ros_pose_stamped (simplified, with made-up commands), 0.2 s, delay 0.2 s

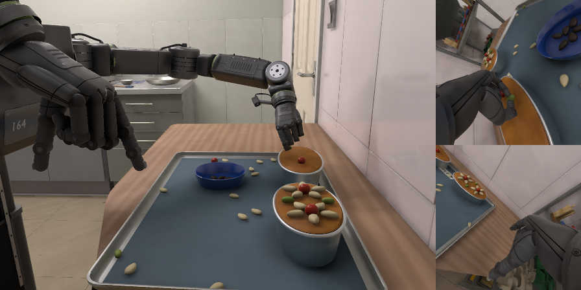R 419 -309 1166, 0 0 -100, 99 13 0, 61, tips 12 -11 103, 13 89 104, 5 36 62, -8 33 55, -18 33 50. L 616 263 1010, 26 0 -97, 2 100 0, 2, tips 14 -27 90, 16 -46 92, 6 -38 55, -9 -35 49, -18 -34 45. Base. Camera 607 -600 1273, -19 94 -28, 98 19 -2
right_pose: {position: {x: 0.4186, y: -0.3090, z: 1.1656}, orientation: {x: 0.661, y: 0.750, z: 0.001, w: 0.000}}
right_gripper: {position: 0.0608}
right_thumb: {thumb_x: 0.0125, thumb_y: -0.0106, thumb_z: 0.1031}
right_index: {index_x: 0.0131, index_y: 0.0891, index_z: 0.1038}
right_middle: {middle_x: 0.0052, middle_y: 0.0363, middle_z: 0.0620}
right_ring: {ring_x: -0.0082, ring_y: 0.0332, ring_z: 0.0551}
right_little: {little_x: -0.0181, little_y: 0.0331, little_z: 0.0496}
left_pose: {position: {x: 0.6160, y: 0.2632, z: 1.0104}, orientation: {x: 0.008, y: 0.992, z: 0.000, w: 0.130}}
left_gripper: {position: 0.0021}
left_thumb: {thumb_x: 0.0142, thumb_y: -0.0273, thumb_z: 0.0904}
left_index: {index_x: 0.0159, index_y: -0.0465, index_z: 0.0921}
left_middle: {middle_x: 0.0057, middle_y: -0.0376, middle_z: 0.0555}
left_ring: {ring_x: -0.0087, ring_y: -0.0351, ring_z: 0.0495}
left_little: {little_x: -0.0182, little_y: -0.0343, little_z: 0.0449}
base: {forward: 0.0000, left: 0.0000, turn_left: 0.000}

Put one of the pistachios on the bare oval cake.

right_pose: {position: {x: 0.4187, y: -0.3088, z: 1.1656}, orientation: {x: 0.661, y: 0.750, z: 0.001, w: 0.000}}
right_gripper: {position: 0.0607}
right_thumb: {thumb_x: 0.0125, thumb_y: -0.0101, thumb_z: 0.1035}
right_index: {index_x: 0.0133, index_y: 0.0885, index_z: 0.1039}
right_middle: {middle_x: 0.0052, middle_y: 0.0363, middle_z: 0.0622}
right_little: {little_x: -0.0183, little_y: 0.0331, little_z: 0.0492}
left_pose: {position: {x: 0.6178, y: 0.2621, z: 0.9912}, orientation: {x: -0.026, y: 0.991, z: 0.004, w: 0.129}}
left_gripper: {position: 0.0001}
left_thumb: {thumb_x: 0.0147, thumb_y: -0.0293, thumb_z: 0.0899}
left_index: {index_x: 0.0164, index_y: -0.0445, index_z: 0.0911}
left_middle: {middle_x: 0.0057, middle_y: -0.0376, middle_z: 0.0554}
left_ring: {ring_x: -0.0089, ring_y: -0.0353, ring_z: 0.0493}
left_little: {little_x: -0.0179, little_y: -0.0342, little_z: 0.0448}
base: {forward: -0.0002, left: -0.0001, turn_left: 0.000}
